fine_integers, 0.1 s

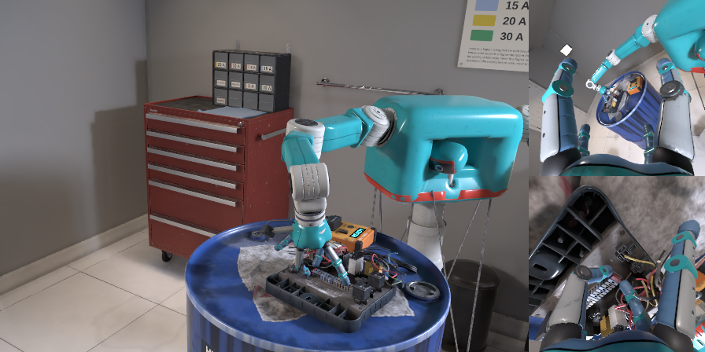R 459 -587 910, -19 16 -97, -55 80 24, 18, tips 0 -17 123, 93 0 112, 0 15 122, -84 0 117. L 423 37 1200, -38 -92 -10, -92 38 4, 126, tips 0 73 123, 73 0 123, 0 -73 123, -73 0 123. Camera 1312 -923 1397, -92 24 -30, 24 97 4
45904,-58691,90983,9070,-28484,-3213,1833,0,-1712,12326,9273,0,11163,0,1462,12209,-8425,0,11693,42338,3692,120036,9990,-14320,8458,12610,0,7273,12311,7280,0,12308,0,-7281,12308,-7280,0,12308

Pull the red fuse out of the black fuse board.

45954,-58603,90650,8968,-28400,-3126,2125,0,-1730,12332,9637,0,10815,0,1737,12300,-8223,0,11818,42374,3678,120022,9992,-14325,8463,12610,0,7274,12311,7282,0,12307,0,-7282,12307,-7281,0,12307
